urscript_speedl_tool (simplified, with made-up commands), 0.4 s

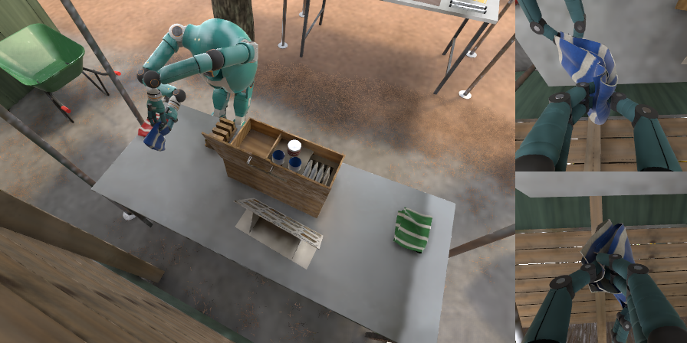R -556 1121 881, -38 22 -90, 92 1 -39, 0, tips 0 -5 145, 12 1 146, -12 3 147. L -513 1007 827, -16 93 -34, 86 -3 -50, 1, tips 0 11 146, 12 -7 147, -12 -7 146. Base. Camera 1382, -3 87 49, 100 3 0

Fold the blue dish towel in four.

right: speedl(in_tool([-0.091, -0.071, -0.044, 0.07, 0.35, -0.01]), a=5)
right: rq_move(255)
right: set_thumb([0.000, 0.000, 0.000])
right: set_index([0.000, 0.000, 0.000])
right: set_middle([0.000, 0.000, 0.000])
left: speedl(in_tool([0.015, 0.064, 0.045, 0.00, 0.00, 0.00]), a=5)
left: rq_move(255)
left: set_thumb([0.000, 0.000, 0.000])
left: set_index([0.000, 0.000, 0.000])
left: set_middle([0.000, 0.000, 0.000])
set_base([0.000, 0.000, 0.000])
